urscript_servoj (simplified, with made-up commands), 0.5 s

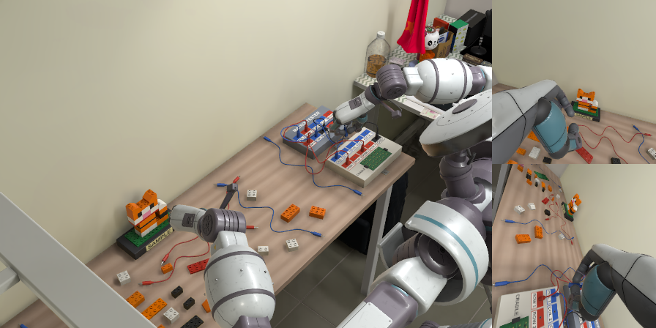R joints 87 74 -57 130 70 -61 1, 618 -270 174, 20 -16 -97, 64 77 0, 0, tips 24 44 133, 27 69 136, 9 56 79. L joints 144 94 -109 128 67 -53 85, 637 399 276, 29 -50 -82, -87 -50 0, 6, tips 24 -39 134, 26 -77 136, 8 -54 93. Torso joints 422. Camera -244 1157 1560, 50 -54 -68, -74 -67 -1
right: servoj([1.5269, 1.2927, -0.9909, 2.2627, 1.2261, -1.0634, 0.0088])
right: rq_move(255)
right: set_thumb([0.024, 0.044, 0.133])
right: set_index([0.027, 0.069, 0.136])
right: set_middle([0.009, 0.056, 0.079])
left: servoj([2.5189, 1.6320, -1.9016, 2.2389, 1.1700, -0.9316, 1.4806])
left: rq_move(241)
left: set_thumb([0.024, -0.039, 0.134])
left: set_index([0.026, -0.077, 0.136])
left: set_middle([0.008, -0.054, 0.093])
set_torso([0.422])

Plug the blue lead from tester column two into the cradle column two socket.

right: servoj([1.4048, 1.4474, -1.0056, 2.3607, 0.7468, -0.9232, 0.1188])
right: set_thumb([0.026, 0.050, 0.131])
right: set_index([0.028, 0.064, 0.133])
left: servoj([2.5187, 1.6307, -1.9019, 2.2379, 1.1694, -0.9325, 1.4809])
left: set_thumb([0.025, -0.038, 0.134])
left: set_middle([0.008, -0.055, 0.093])
